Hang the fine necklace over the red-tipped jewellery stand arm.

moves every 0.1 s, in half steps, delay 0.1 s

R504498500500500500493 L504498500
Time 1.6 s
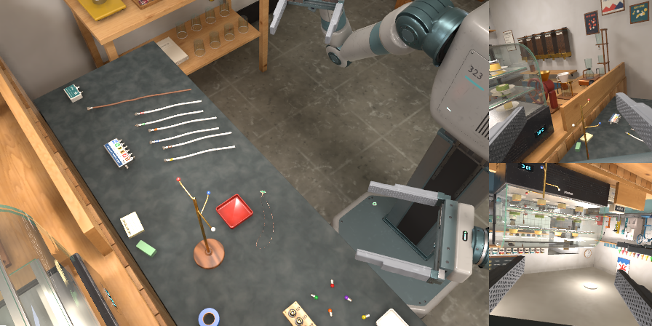C557 R531671455468507406594495467128e581745525 L550670331405507531531500595128e650740293

R492512498504500504500
R470532492509498513483
R447556485517498521500
R429572478523496525489
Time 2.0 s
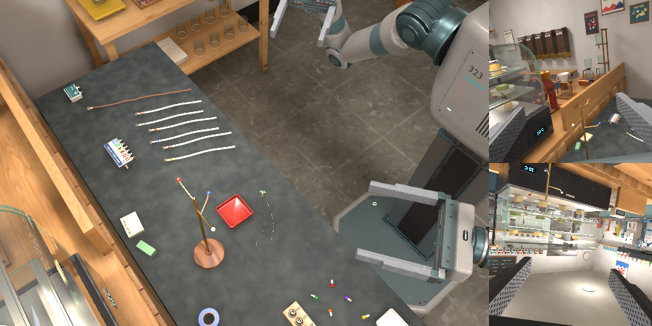C557 R528674454468509406595501468110e581746524 L551670331405507531531500595128e649740293

R420584469526496528500
R418588461528496530490
R419588453528496530500
R421586447528494530490
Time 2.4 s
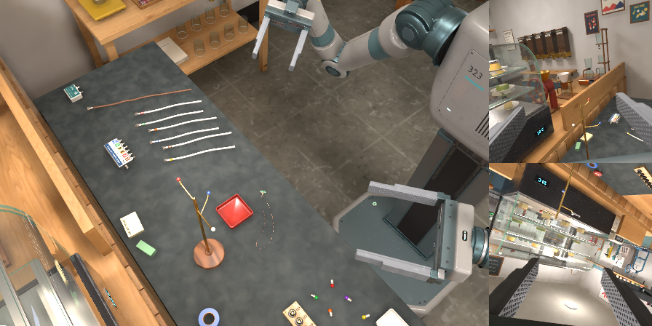C557 R513689448469517407594522473089e578750517 L550670331405507531531500595128e649740293

R424584439530494528500
R428580432534492526491
R438576424537492522500
R453570417539490520491
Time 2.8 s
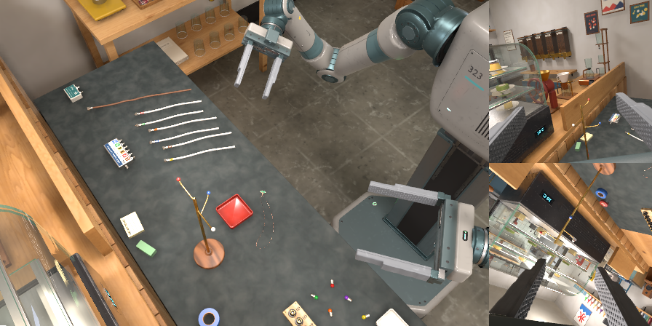C557 R499704436470529409590541484070e572751512 L550670331405507531531500595128e649740293

R469562414539490518500
R481556413541488518492
R491552413541488516500
R499550414541486514492e423464481
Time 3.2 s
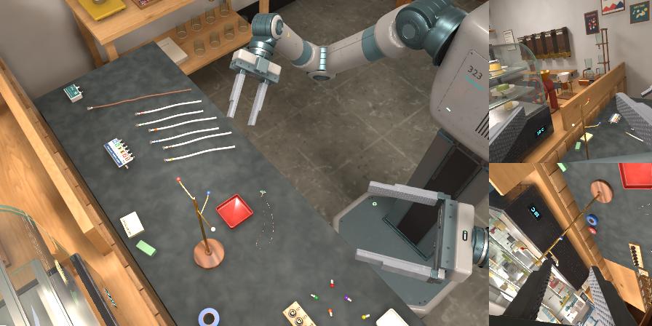C557 R493716421472547416585553502053e562747510 L550670331405507531531500595128e649740293

R509546418539486512500e421464473
R517544421539484510493e420462465
R524544427539484510500e422462461
R530544434542482509492e425464453
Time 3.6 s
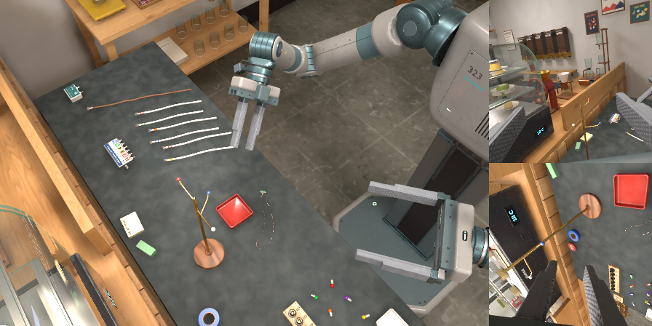C557 R494725406476564427579556523038e548741506 L550670331405507531531500595128e649740293

R538544442540480506500e431468446
R545544449540480504492e438474438
R551546457538478504500e441468448
R556546463538476504495e436452462
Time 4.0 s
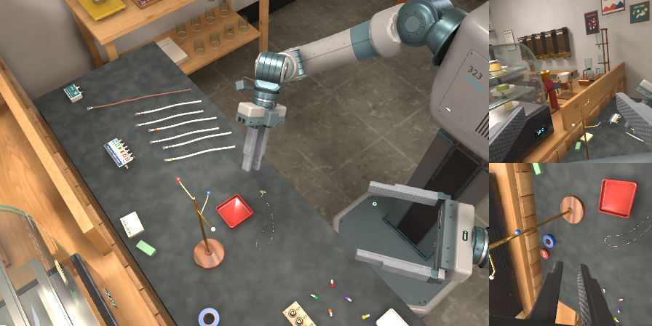C557 R501734396480579442573551545022e536735497 L550670331405507531531500595128e650740293

R556546471538476502500e434440470
R552548475538476500500e436438466
R540554474536474498500e443444454
R522562469536474498500e452460439
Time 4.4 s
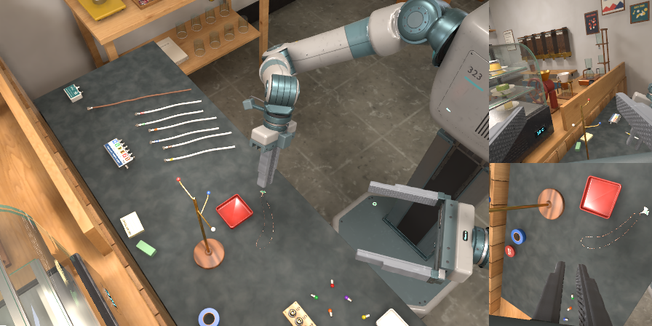C557 R510743390486591460564539566017e525726491 L550670331405507531531500595128e649740293

R508570462534472496500e458468429
R497574456532470496500e465476418
R491580449530470496500e467476416
R487588447530468496500e478488406
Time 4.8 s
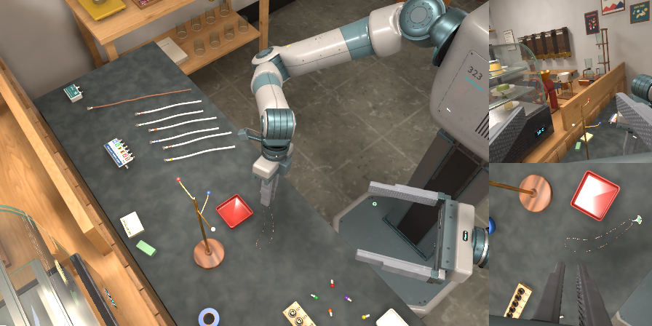C557 R511754384492597477553524581017e517720479 L550670331405507531531500595128e649740293

R485594445528468496500
R485600445524466495500
R487594449518470497500
R489582455512474499500
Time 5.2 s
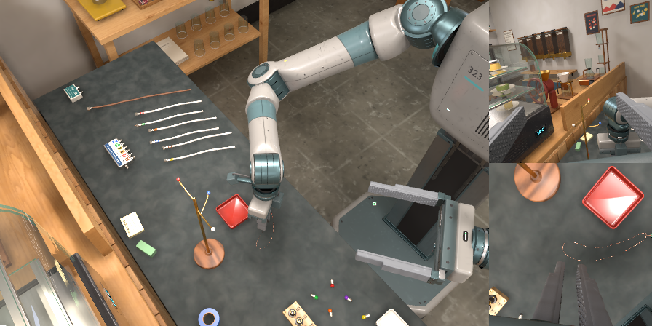C557 R508773373499600496533505594017e515719462 L550670331405507531531500595128e650740293

R494556470508482498500
hold
hold
R502498500498500502500
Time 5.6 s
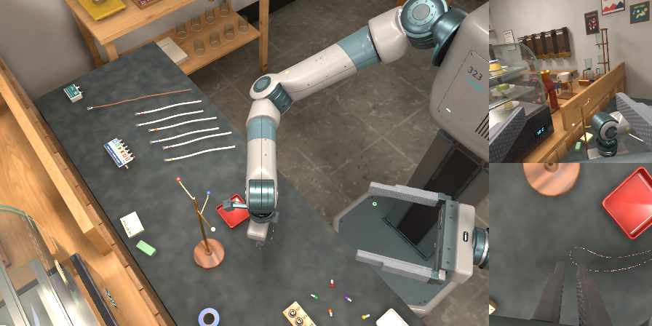C557 R507783368501600501524499597017e516721452 L551670331405507531531500595128e650740293

L502498502
hold
R500512500
R500534500
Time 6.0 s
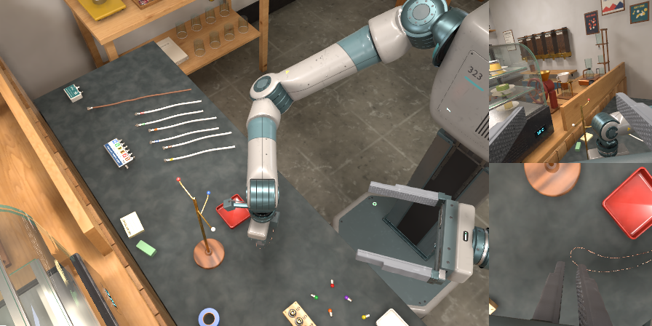C557 R507783368500600500524500597017e516721453 L551670331405507531531500595128e650740293

R500556502
R500568504
R500568504
R500560502
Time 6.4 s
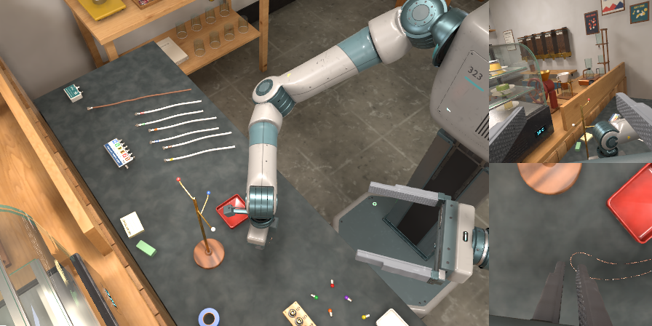C557 R506793368500600500524500597017e518724452 L550670331405507531531500595128e650740293

R500548502e516524495
R500532502
R502522500
R502518500
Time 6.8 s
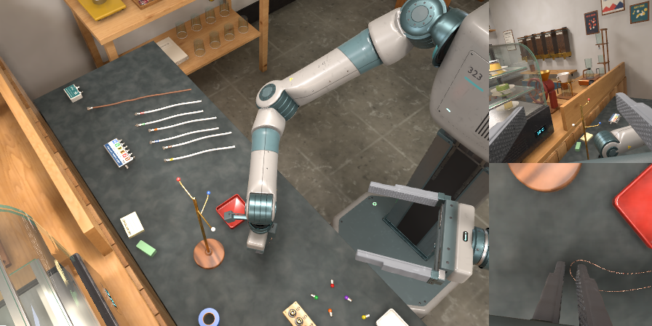C557 R506801369500600500524500597017e520728452 L550670331405507531531500595128e649740293

R502514502
hold
hold
hold
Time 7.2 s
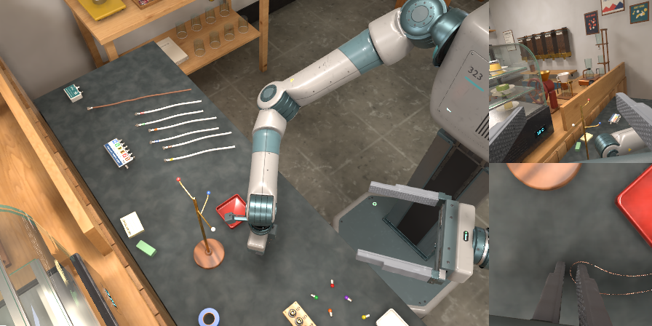C557 R506803368500600500524500597017e521729452 L551670331405507531531500595128e649740293

R500502502500500500483
hold
hold
R502502500
R502500500
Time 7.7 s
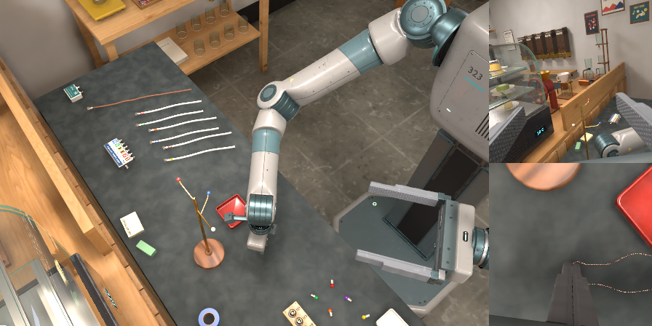C557 R506803369500600500524500597000e521729452 L551670331405507531531500595128e649740293

R502494502
R502486504
R503474510
R503462518
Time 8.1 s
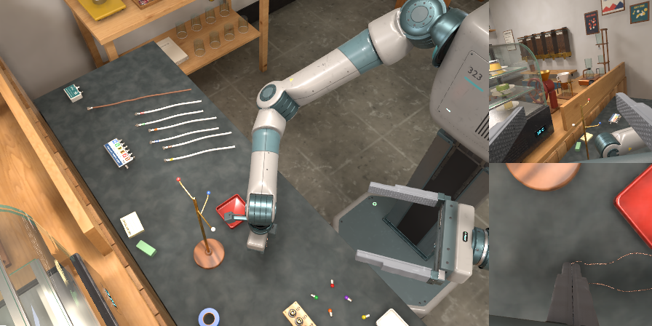C557 R506802369500600500524500597000e521729452 L550670331405507531531500595128e649740293

R504454530500496500500
R502448538500492500500
R501442548500490500500
R499436554500490500500
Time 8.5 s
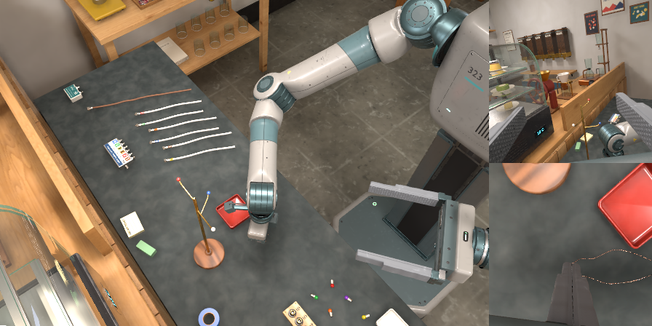C557 R506794374500600500521500598000e519726458 L551670331405507531531500595128e649740293

R498430562500488498500
R496424568502488498500
R494420572502486498500
R492418574502486500500e486458563
